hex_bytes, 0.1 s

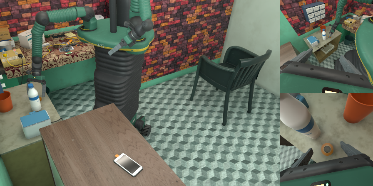R -741 1155 1562, -9 91 -40, -98 0 22, 110. L -137 719 1441, -74 67 7, 27 20 94, 110. Base. Camera 1212, 2 58 81, 100 -3 0

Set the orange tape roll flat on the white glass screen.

7D6804869800800800004800800800800800800000800800800
